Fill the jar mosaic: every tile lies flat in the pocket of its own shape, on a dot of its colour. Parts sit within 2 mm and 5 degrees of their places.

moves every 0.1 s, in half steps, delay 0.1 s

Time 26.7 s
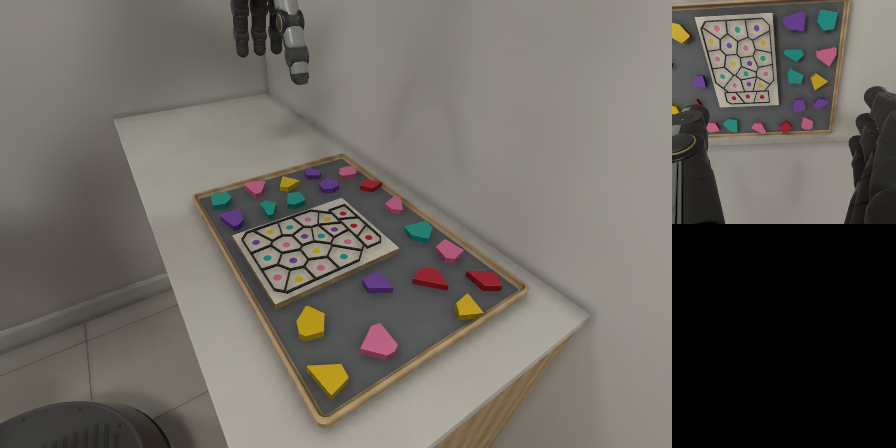C539 R480537399500600500455500589152t500408676i530590678m500590678r470590678e411404332

hold
R497502488
R492504467
R485508435
R478512403
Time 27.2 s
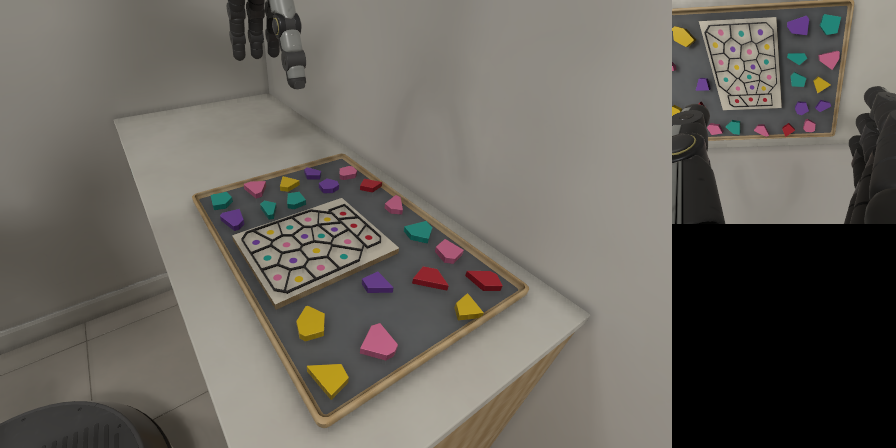C539 R479537394500600500455500589152t500408676i530590678m500590678r470590678e410403330

R471516386500498500500
R470516380
R474512398
R482508428
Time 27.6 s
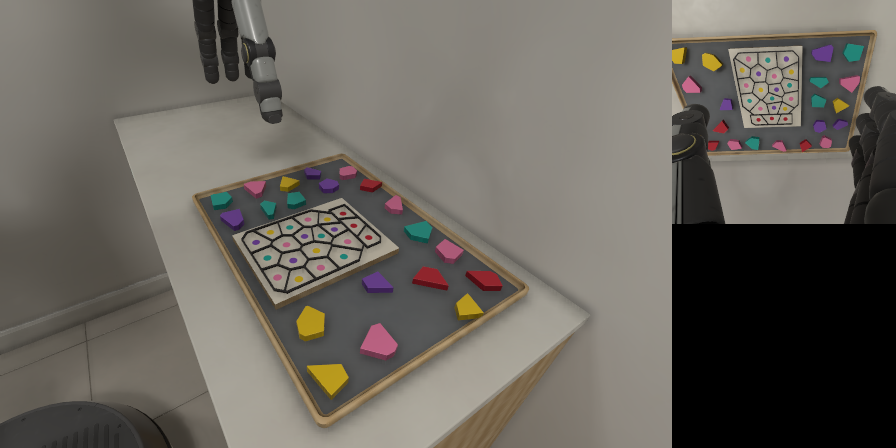C539 R473541371500600500454500589152t500408676i530590678m500590678r470590678e403397320

R489506460
R496504485
R500500497
hold
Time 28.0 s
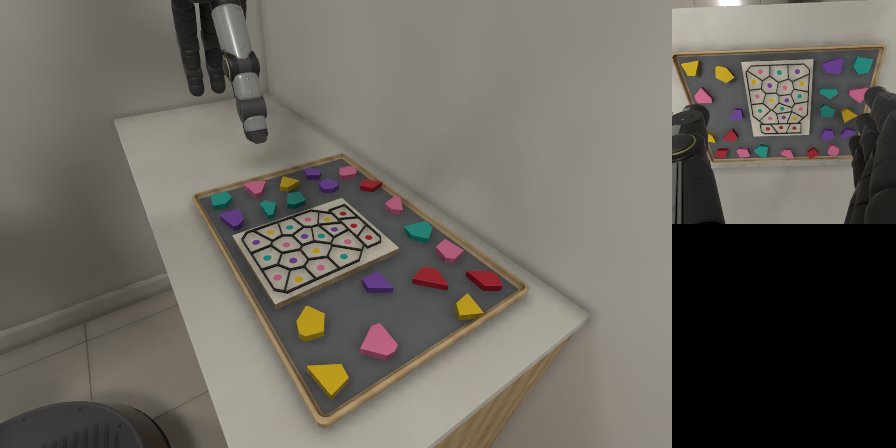C539 R471542363500600500454500589152t500408676i530590678m500590678r470590678e399395316

hold
Ri500503499r500503499
Ri500513494r500513494
Ri500520490r500520490
Ri500527483r500527483
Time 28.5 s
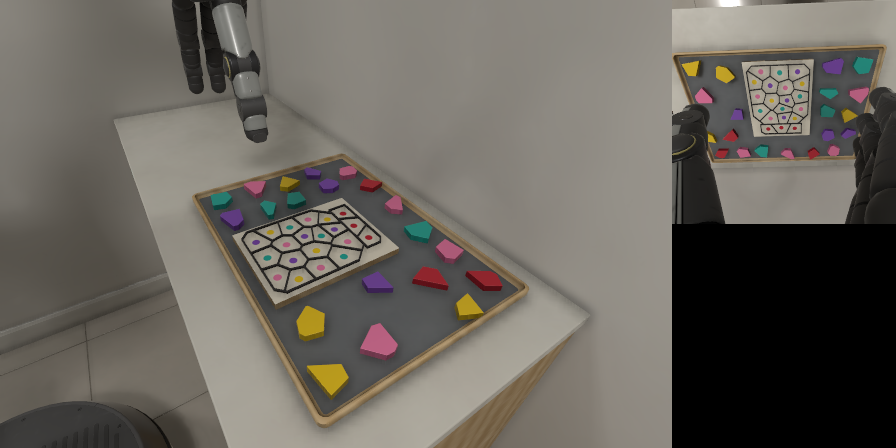C539 R471542363500600500454500589152t500408676i530598675m500590678r470598675e399395316

Ri500521485r500521485
Ri500513490r500513490
Ri500507494r500507494
hold
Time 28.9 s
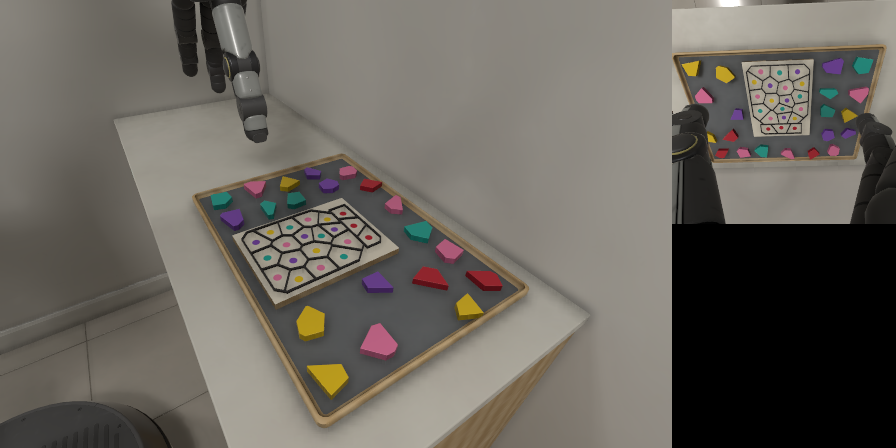C539 R471542363500600500454500589152t500407676i530623658m500590678r470623658e399395316

hold
R502504501t500504500m500496500
R503508507500502500500t500507500m500493500
R503514512500506500500t500510500m500491500
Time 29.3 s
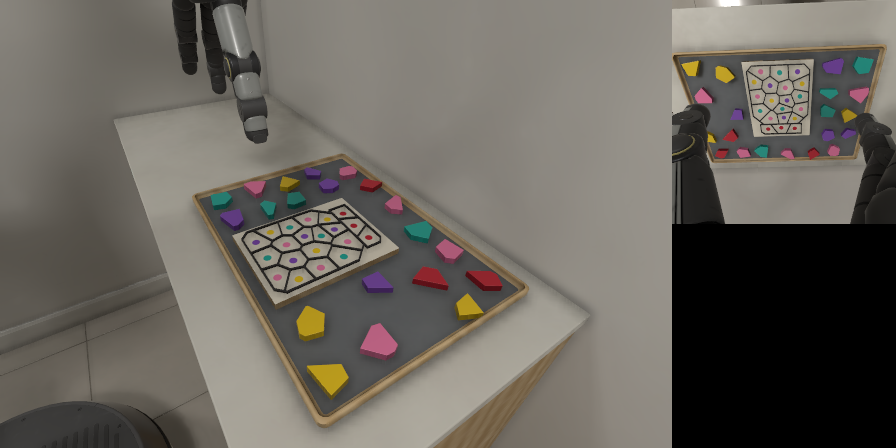C539 R471542363500600500455500589152t500410676i530625657m500587679r470625657e399395316

R503522520500508500500t500510499m500490499
R506532526500512500500t500509499m500490499
R510540534500514500500t500508500m500490500
R510544537500516500500t500507500m500490500
